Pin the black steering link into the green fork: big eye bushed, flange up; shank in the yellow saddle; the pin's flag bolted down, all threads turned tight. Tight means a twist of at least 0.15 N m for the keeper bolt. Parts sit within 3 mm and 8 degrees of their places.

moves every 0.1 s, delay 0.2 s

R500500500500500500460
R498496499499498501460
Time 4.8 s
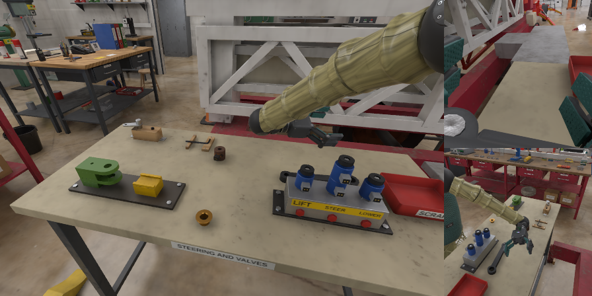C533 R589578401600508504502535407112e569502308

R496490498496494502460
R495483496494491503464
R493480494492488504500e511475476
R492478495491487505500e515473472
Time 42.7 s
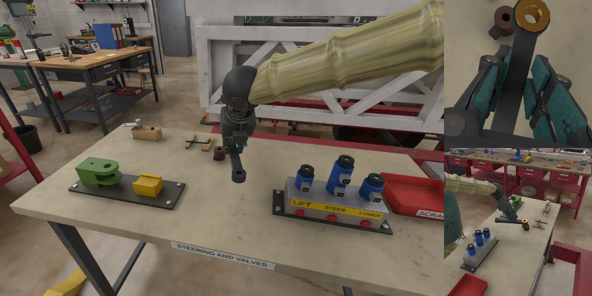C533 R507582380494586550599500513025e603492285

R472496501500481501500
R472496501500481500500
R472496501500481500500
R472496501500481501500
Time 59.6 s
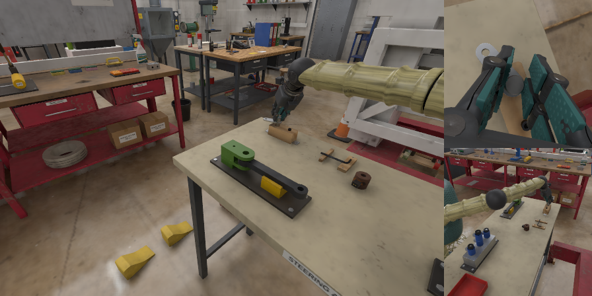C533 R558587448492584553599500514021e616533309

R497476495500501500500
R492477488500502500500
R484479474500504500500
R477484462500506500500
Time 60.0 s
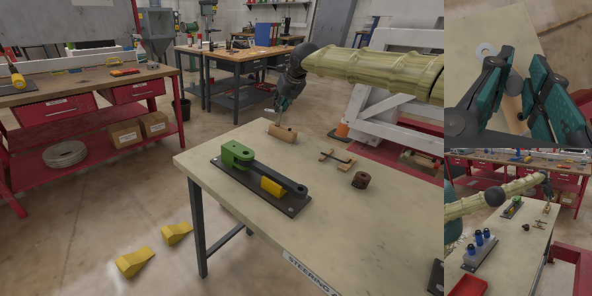C533 R558577447493584553599500513021e615529308

R474487457500507500500
R472489455499507500500
R472491455499507500500
R472492455499506500500
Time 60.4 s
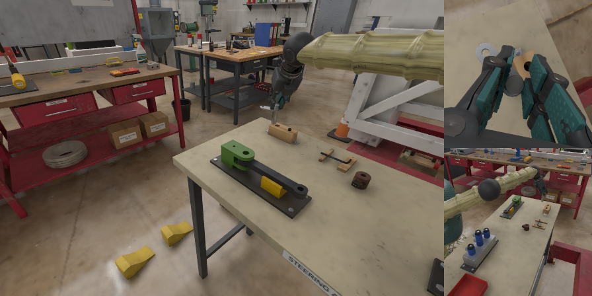C533 R549569433497584555600500505021e616517300

R472493455499506500500
R472494455499507501500
R471495455499507501500
R472495455499507500500
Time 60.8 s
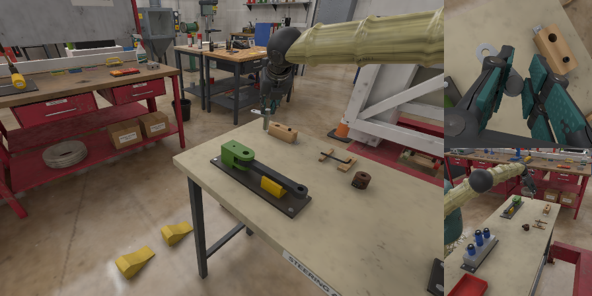C533 R537566414503584554600500496021e614505292

R472497455499507500500
R472499457499507500500
R479502467499505500500
R487505479499503500500
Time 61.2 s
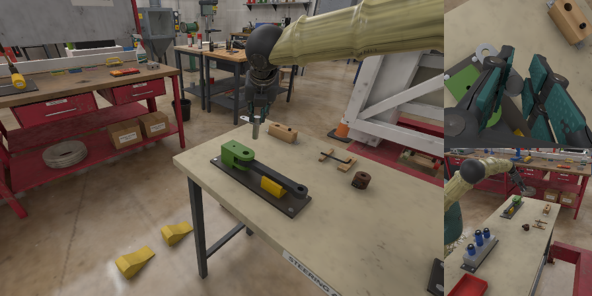C533 R526565395508584554599500485021e609494284

R494504490
R498502497500501500500
hold
hold
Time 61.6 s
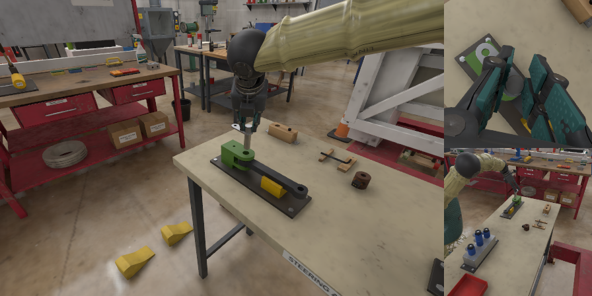C533 R519566384511584553598500480021e605489281

R500499500
hold
R499501499
R499505499
R499508500
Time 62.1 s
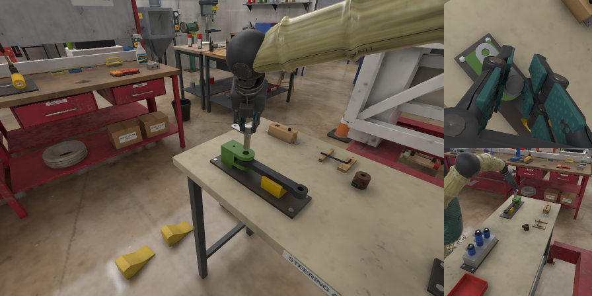C533 R519566384511584553598500479021e605489281

R499509500
R500508499
R500508499
R500510499
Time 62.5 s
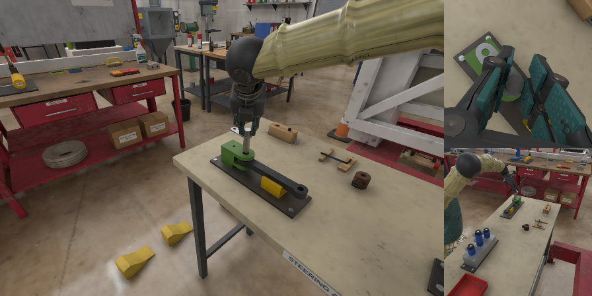C533 R519569384511584553598500479021e605490282

R499513499
R499515500
R499516500
R500516500e502507507
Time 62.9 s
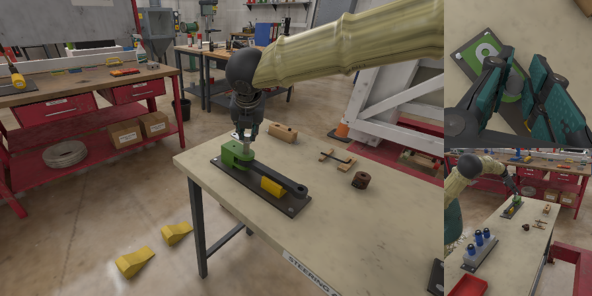C533 R519574384511584553598500479021e605491284

R500514499
R500511499
R499508499
R499504500
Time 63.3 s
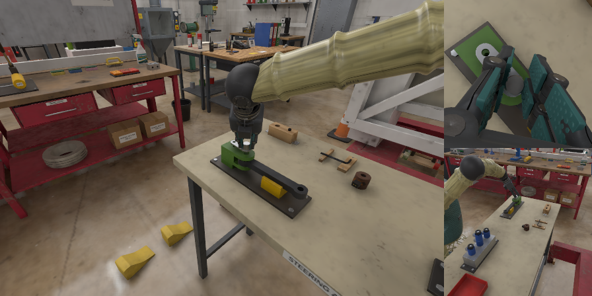C533 R519581384511584553598500479021e605493286

hold
hold
R500502500500500500519
hold
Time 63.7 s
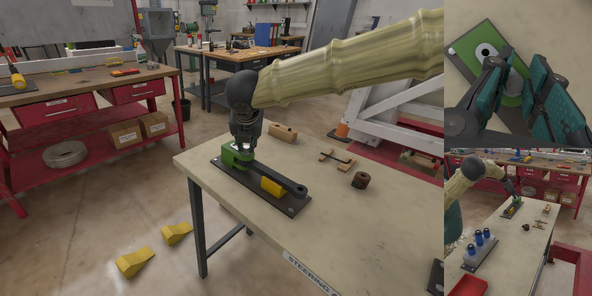C533 R519584384511584553598500479021e605494287

hold
R499501500
hold
hold
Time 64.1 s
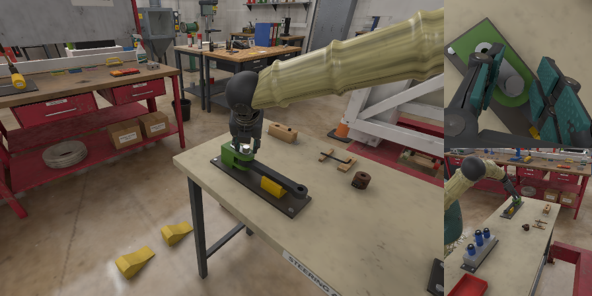C533 R519584384511584553598500480040e605494287

hold
R499489497499500500490
R500479496499499500500
R509476505497494499500
R520482518493489498500
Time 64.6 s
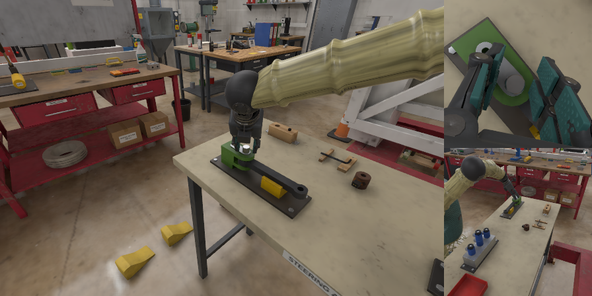C533 R519583383511584552598500479037e605494287

R527492528491486498500
R529498531491485498500
R529501530491485497500
R529502531491485497500
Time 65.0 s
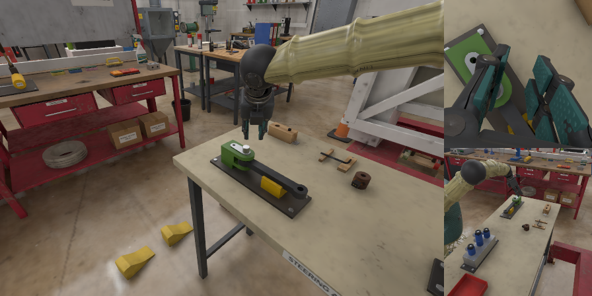C533 R526575390506588546600497493030e612498287

R529504532491485498500
R529506532491485498500
R529507531492485497500
R528507531492485497500
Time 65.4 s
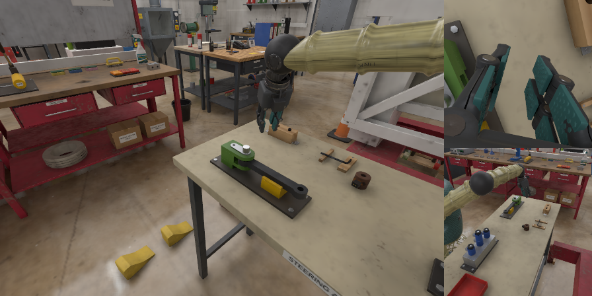C533 R538575403500594534598494517030e618510294

R528508531492485497500
R528510531492485497500
R528511530491486497500
R527512529491486497500
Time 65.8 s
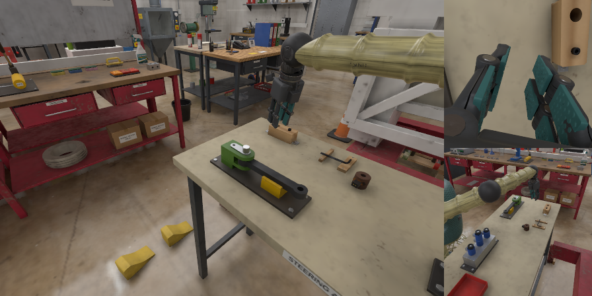C533 R551579417497598521592494539030e617522303

R526515529492485497500
R525518527492486497500
R518518519494489497500
R509515511496492497500
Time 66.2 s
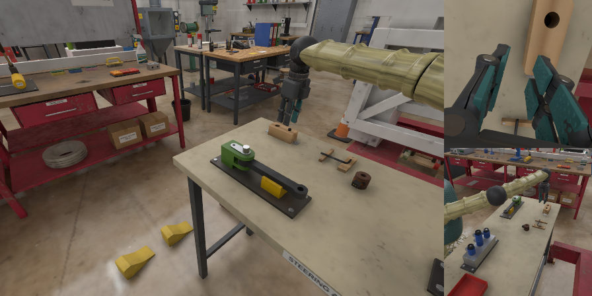C533 R563584430497600507581499559030e608533314

R503507504
hold
hold
hold
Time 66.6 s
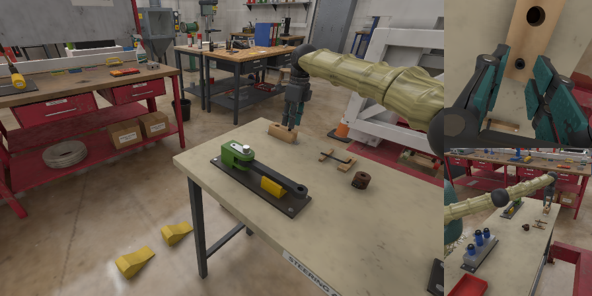C533 R568590435499600499573501569030e601540320

R500506500
R501511501
R501512501
R500509500
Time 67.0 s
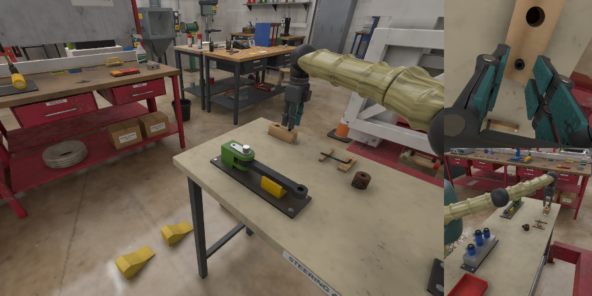C533 R568591435500600500573500569030e601541320

R499507499
R500506500
R501504501
R500502500
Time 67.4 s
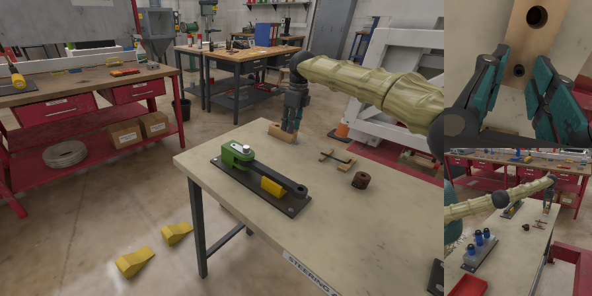C533 R568595435500600499573501568030e602542320

R500502500
hold
R500502500500500500490
R500502500500500500490
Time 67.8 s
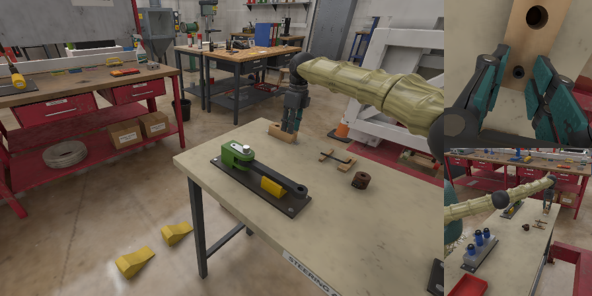C533 R568596436500600500573500568030e602543320

R500502500500500500490
R500502500500500500480
hold
hold
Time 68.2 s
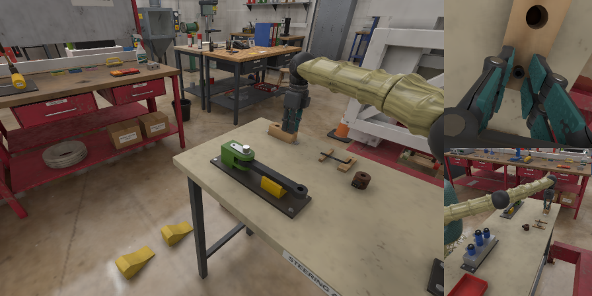C533 R568596436500600500573500568020e603543320

hold
hold
R500494500
R499486500
R495481497500497499500
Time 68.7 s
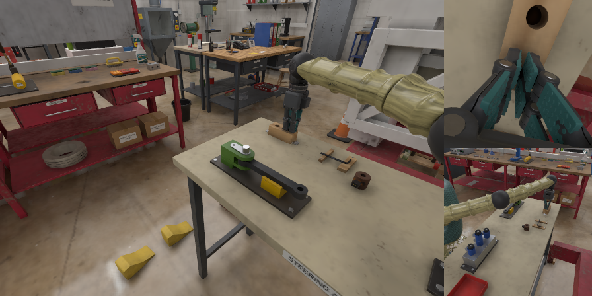C533 R568596436500600500573500568006e603543320

R490481492500492499500
R481483486500488500500
R474485481500484501500
R470487478500483500500
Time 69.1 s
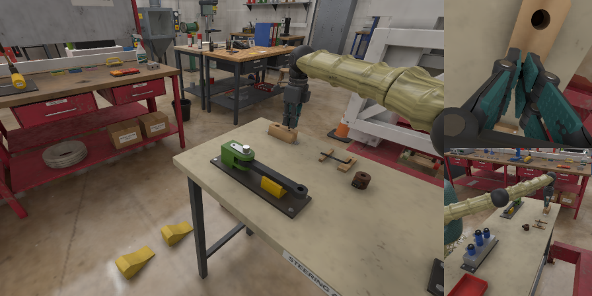C533 R566590434500600500569500572006e602539319

R469488477499482500500
R468490477499482500500
R468491477499482501500
R468492476499483501500
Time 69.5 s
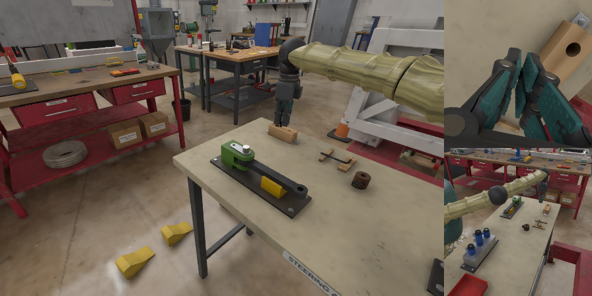C533 R554584425501600501549499587006e605534316

R469493476499483501500
R469494477499482500500
R468494477500482500500
R467495477500483500500
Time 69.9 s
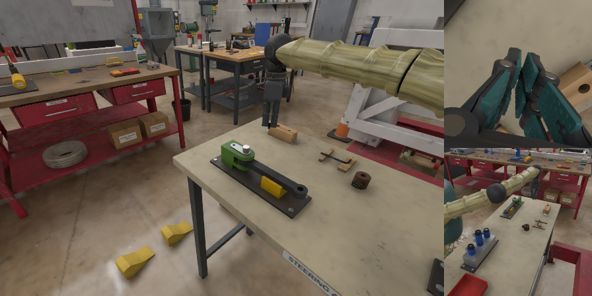C533 R541581415500600500525500597006e606530314

R468495476499483501500
R468496476499482501500
R468497477499482500500
R468499477500482500500
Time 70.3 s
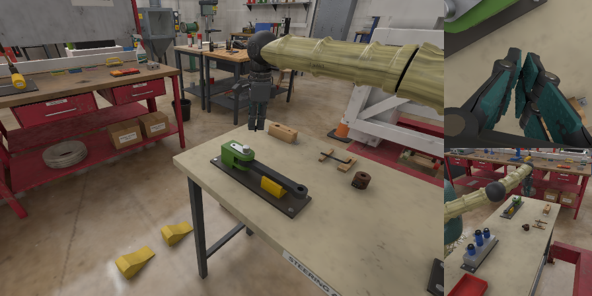C533 R527579405500600500499500600006e605528313

R469502478500483500500
R477505483499487501500
R487507490499492501500
R494506496499496500500
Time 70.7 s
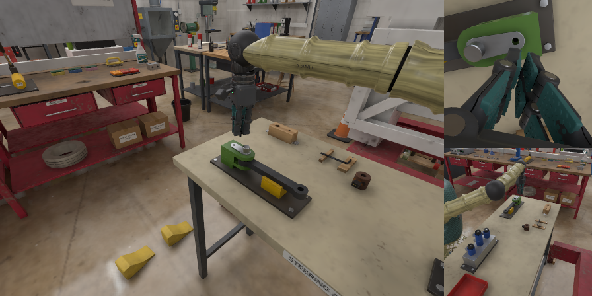C533 R513578395501600501472499596006e603527313

R498502499500499500500
hold
hold
hold
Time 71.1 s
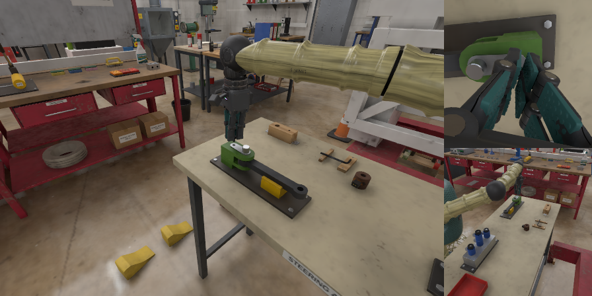C533 R510580392500600500465500594006e602528314

hold
R500503499
R501506499
R501507500
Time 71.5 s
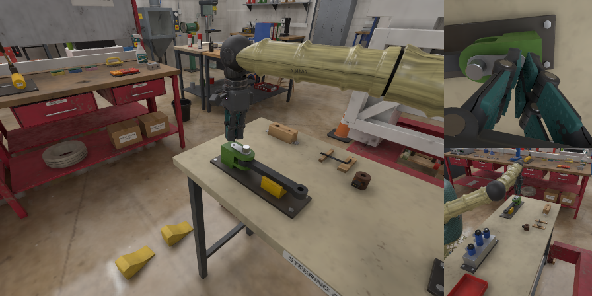C533 R510580392500600500465500594006e602528314

R500506500
R500505500
R500504500
R500504500
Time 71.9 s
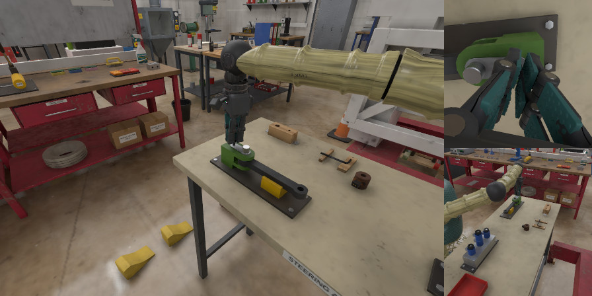C533 R510583392500600500465500594006e603529314

R500504500
R500503500
hold
hold
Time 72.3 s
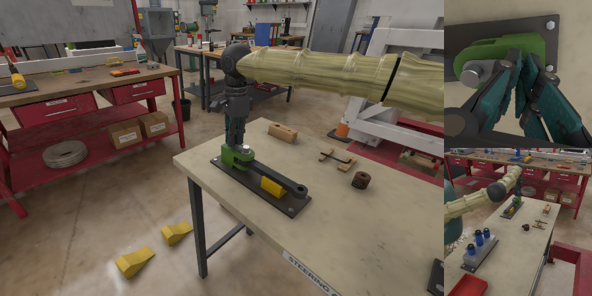C533 R510585392500600500465500594006e603530315

R500501500500522500500
R500501500500544500500
R500501500500552500500
R500501500500553500500
R500501500500554500500
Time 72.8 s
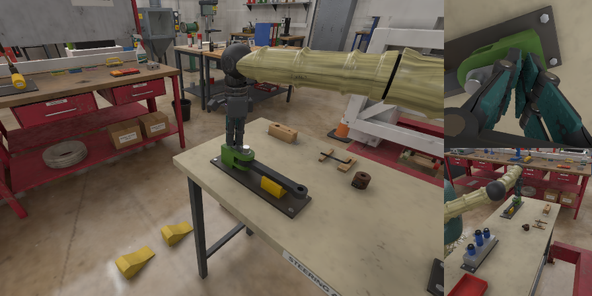C533 R510585392500600500496500600006e602527314

R500500500500554500500
R500500500500554499500
R500500500500554499500
R500500500500553500500
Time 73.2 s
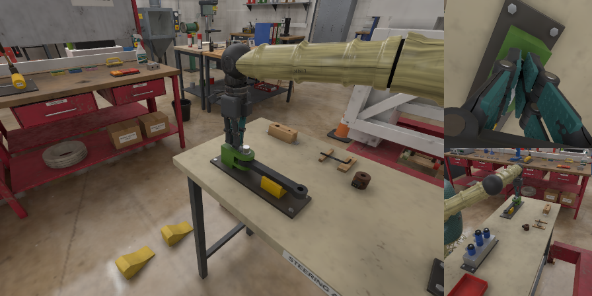C533 R510585392499600500569500573006e599519311

R500500500500553500500
R500500500500553499500
R500500500500553499500e480475488
R501500500500554499500
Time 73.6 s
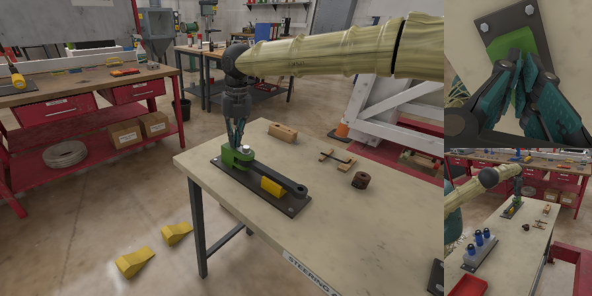C533 R510585392499600500600501501006e594510307

R501500500500554499500
R501500500500553499500
R501499500500553499500
R501499500500553499500
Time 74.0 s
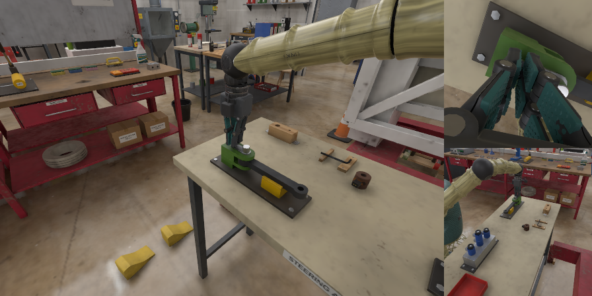C533 R510585392499600500570500429006e586500302

R501499500500553499500
R501499500500553499500e466479487
R501499500500554499500
R501499500500554499500
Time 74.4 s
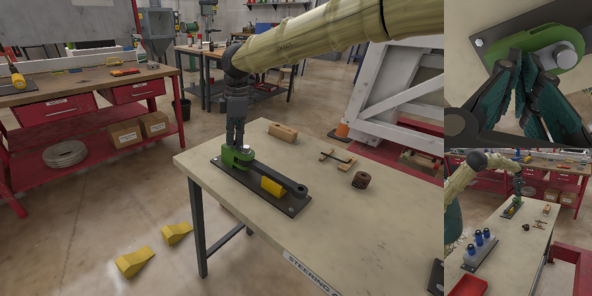C533 R510585392499600500499500400006e575491297

R501499500500549499500
R501498500500531499500
hold
hold
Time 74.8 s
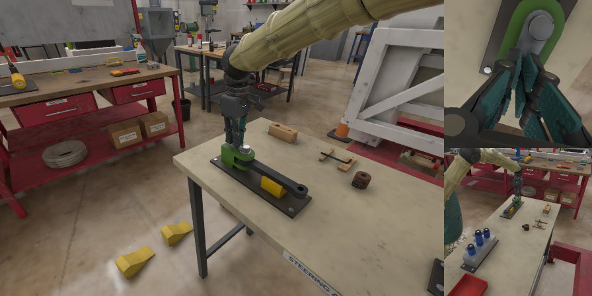C533 R510585392499600500429499430006e561484292

R501498500500500499500
hold
hold
R501499500500477500510e528511510
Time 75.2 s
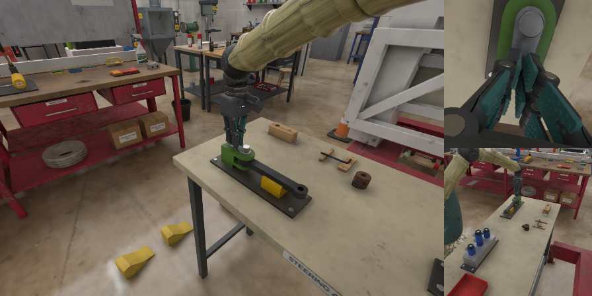C533 R510585392500600500422500438006e559483291

R501499500500455500500
R502499500499446500500
R498500499500444500500
R498500500500443500500
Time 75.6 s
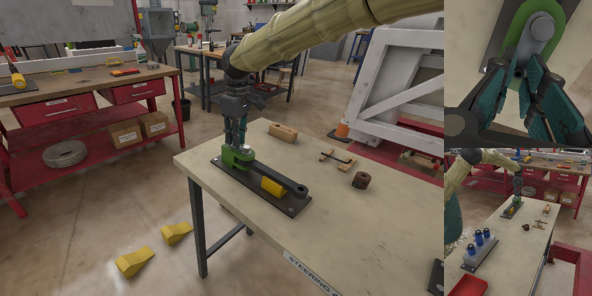C533 R510585392500600500445500416016e568487294

R501501500500444500500
R500500500500444500500
R499500500500444500500
R499500500499444500500
